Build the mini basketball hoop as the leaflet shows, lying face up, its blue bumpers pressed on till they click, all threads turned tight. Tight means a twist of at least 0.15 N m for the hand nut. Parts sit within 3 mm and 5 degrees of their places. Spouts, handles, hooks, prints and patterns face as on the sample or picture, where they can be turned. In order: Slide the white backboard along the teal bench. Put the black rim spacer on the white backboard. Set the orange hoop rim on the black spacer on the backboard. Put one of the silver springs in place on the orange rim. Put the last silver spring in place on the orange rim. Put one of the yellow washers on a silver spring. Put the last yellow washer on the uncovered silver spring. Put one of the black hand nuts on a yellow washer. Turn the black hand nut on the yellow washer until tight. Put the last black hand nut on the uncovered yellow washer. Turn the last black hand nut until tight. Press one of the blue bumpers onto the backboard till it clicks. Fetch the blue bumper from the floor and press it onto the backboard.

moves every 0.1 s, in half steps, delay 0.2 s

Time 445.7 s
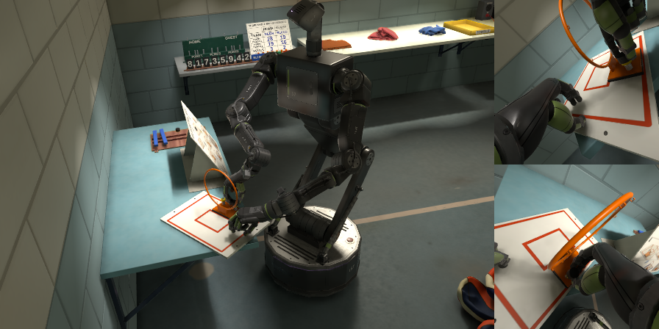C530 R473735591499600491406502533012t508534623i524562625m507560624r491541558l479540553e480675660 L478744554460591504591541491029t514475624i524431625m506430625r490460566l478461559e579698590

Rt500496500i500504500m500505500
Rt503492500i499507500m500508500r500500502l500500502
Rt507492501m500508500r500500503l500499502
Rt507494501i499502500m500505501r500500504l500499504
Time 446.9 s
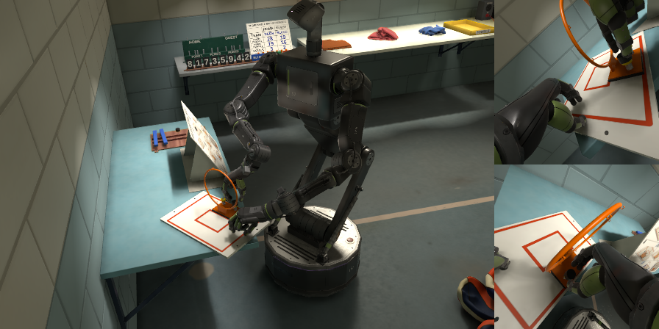C530 R473729593499600490406502533030t515524624i523569625m506569626r490540566l478539560e475671662 L478744554460591504591541491029t515475624i524431625m506430625r490460566l478461559e579698590

R467448559487478504500e420482573
R452436540484470507500e424468572
R449428534484468509500i500501500e430458573
R449422536486468512500
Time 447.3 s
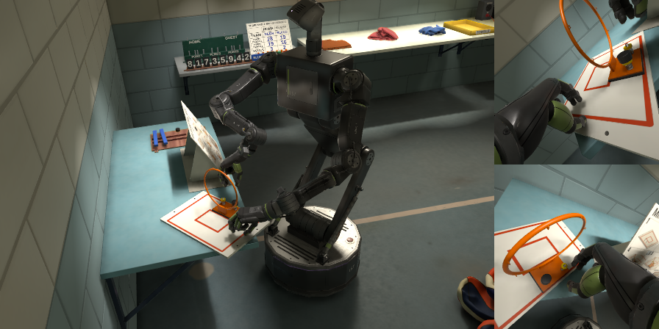C530 R466718605497598482402501518031t515524624i524570625m506570626r490540566l478539560e458667677 L478744554460591504591541491030t515476624i524431625m506430625r490460566l478461559e579698590

R448416540487470514500 Lt500512502
R449416546491472517500
R450418550493476519500
R452422554495478519500e466448587
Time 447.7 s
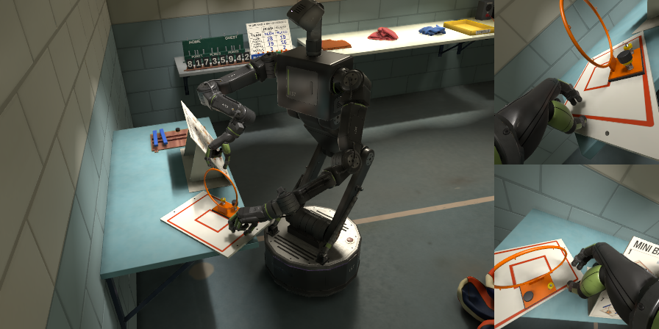C530 R457703612493596472400492499032t515523624i524570625m506570626r490540566l478539560e448660690 L478744554460591504591541491030t516476624i524431625m506430625r490460566l478461559e579698590

R453424559498480520500
R455432557501484518500 Lt499512501
R460444552501488514500
R468458543502490513500
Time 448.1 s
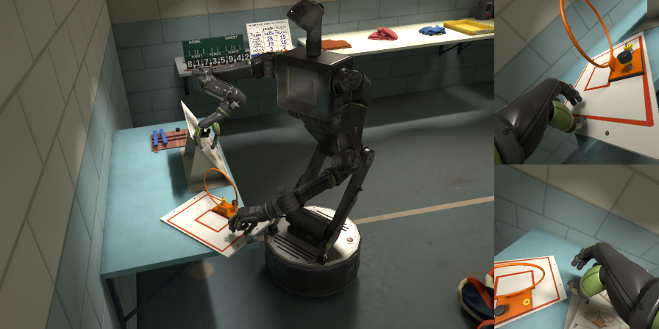C530 R444685626483593468405476482032t515523624i524570625m506570626r490540566l478539560e440648713 L478744554460591504591540491030t515475625i524431625m506430625r490460566l478461559e579698590

R476470532503494509500
R476472534503494509500
R468468545504494511500
R457464561506492511500e511476585
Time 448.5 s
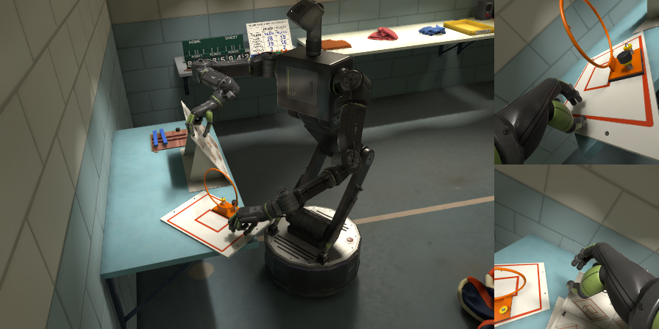C530 R438677634478592468408469476032t515523624i524570625m506570626r490540566l478539560e439644725 L478744554460591504591540491030t515475624i524431625m506430625r490460566l478461559e579698590

R448464574506490511500
R443468581508492512500
R441476583510492510500
R441482583510492510500
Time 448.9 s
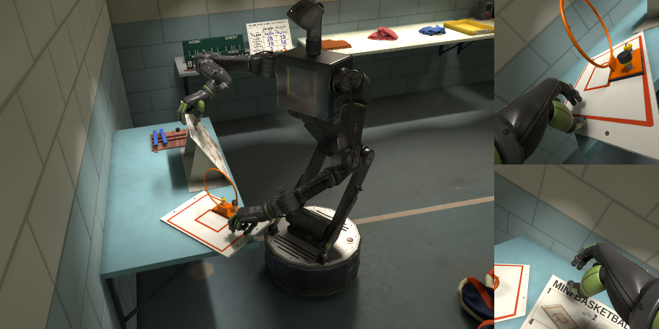C530 R426670650472591471413463469032t515523624i524570625m506570626r490540566l478539560e443641746 L478744554460591504591540491030t515476624i524431625m506430625r490460566l478461559e578698590

R440490585509494508500
R440496587509496506500
R442502587509498504500
R444508588510498502500 Lt499511501
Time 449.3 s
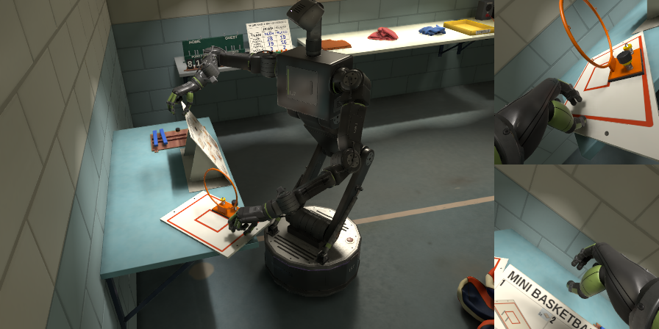C530 R415668666468592476416461462032t515523624i524570625m506570626r490540566l478539560e450641762 L478744554460591504591540491030t515476624i524431625m506430625r490460566l478461559e579698590

R446512588510498502500
R448516588510500502500
R450522589508500499500e545504545
R454526587507500497500e542506540
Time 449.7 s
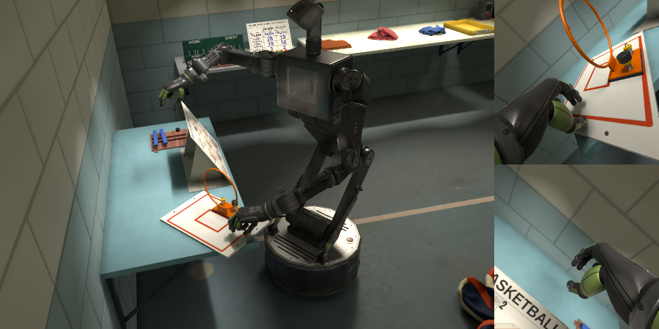C530 R402671686467593482417463458032t515523624i524570625m506570626r490540566l478539560e461642776 L478744554460591504591540491030t515475624i524431625m506430625r490460566l478461559e579698590

R458530588507502497500e537504533 Lt500511501
R466528577507504497500e530500526
R475522559505504497500e522500516
R484520546503502496500
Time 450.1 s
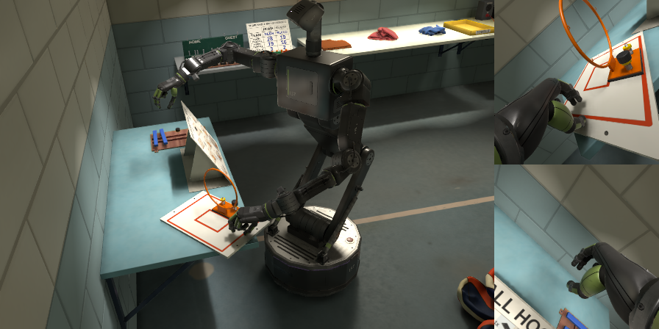C530 R392678707469594488416467457032t515523624i524570625m506570626r490540566l478539560e472643786 L478744554460591504591540491029t514475624i524431625m506430625r490460566l478461559e579698590

R486520544503502496500
R484526554503504496500
R481536572503506494500
R481546584503508492500
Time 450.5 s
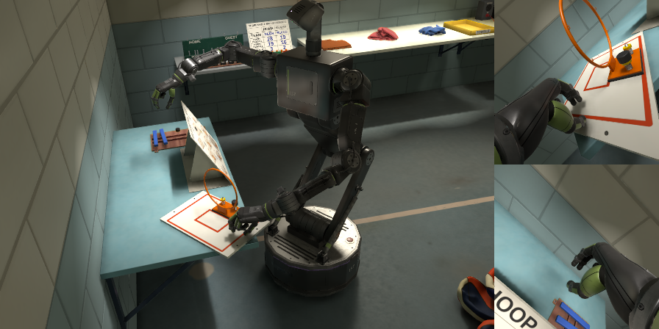C530 R388683718472595490414470458032t515523624i524570625m506570626r490540566l478539560e476642788 L478744554460591504591540491029t515475624i524431625m506430625r490460566l478461559e579698590

R484552589504508491500e520500514
R489554587504508491500e517502509
R492556588502510490500e515500509
R496560589502512488500 Lt501511501
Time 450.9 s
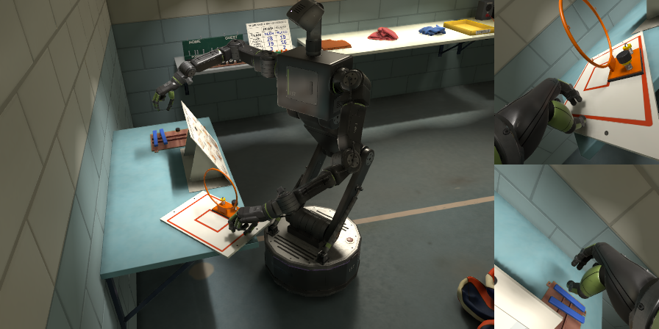C530 R385693735477597493411476462032t515523624i524570625m506570626r490540566l478539560e479642790 L478744554460591504591540491030t515475624i524431625m506430625r490460566l478461559e579698590

R499560585502512488500
R501562584502512488500
R503564584502512488500
R506564580504514491500
